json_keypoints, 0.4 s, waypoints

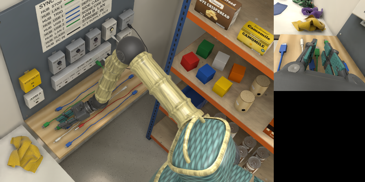R 788 -83 47, 40 79 -46, 89 -45 0, 26. Base. Camera 41 466 1696, 30 -48 -82, -76 -65 11
{"arm": {"points": [740.7, -177.9, 102.7, 767.9, -72.4, 47.3, 809.0, -93.1, 47.1]}, "base": [0.0, 0.0, 0.000]}

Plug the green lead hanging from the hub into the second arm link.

{"arm": {"points": [746.4, -179.6, 84.7, 768.4, -72.1, 31.1, 810.5, -90.6, 31.0]}}
